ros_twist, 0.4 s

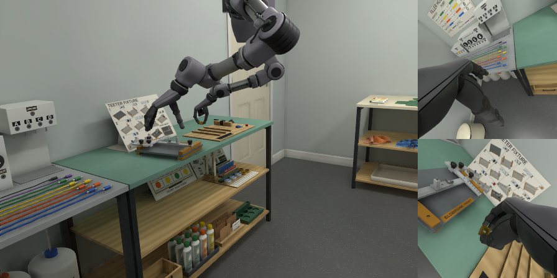R 283 -355 132, -1 0 -100, 98 -18 -1, 17, tips 14 31 124, 22 63 125, 5 62 125, -12 42 56, -28 40 52. L 320 390 278, 0 0 -100, -100 0 0, 96, tips 15 12 123, 26 -105 124, 5 -106 125, -16 -106 122, -40 -102 103. Base. Camera 45 1555 541, 10 -96 -26, -99 -9 -4

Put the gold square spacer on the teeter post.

right_twist: {linear: {x: 0.123, y: 0.157, z: 0.001}, angular: {x: 0.00, y: 0.01, z: 1.29}}
right_gripper: {position: 0.002}
right_thumb: {thumb_x: 0.000, thumb_y: 0.000, thumb_z: 0.000}
right_index: {index_x: 0.000, index_y: 0.000, index_z: 0.000}
right_middle: {middle_x: 0.000, middle_y: 0.000, middle_z: 0.000}
right_ring: {ring_x: 0.000, ring_y: 0.000, ring_z: 0.000}
right_little: {little_x: 0.000, little_y: 0.000, little_z: 0.000}
left_twist: {linear: {x: 0.000, y: 0.000, z: 0.000}, angular: {x: 0.00, y: 0.00, z: 0.00}}
left_gripper: {position: 0.096}
left_thumb: {thumb_x: 0.000, thumb_y: 0.000, thumb_z: 0.000}
left_index: {index_x: 0.000, index_y: 0.000, index_z: 0.000}
left_middle: {middle_x: 0.000, middle_y: 0.000, middle_z: 0.000}
left_ring: {ring_x: 0.000, ring_y: 0.000, ring_z: 0.000}
left_little: {little_x: 0.000, little_y: 0.000, little_z: 0.000}
cmd_vel: {linear: {x: 0.000, y: 0.000}, angular: {z: 0.000}}
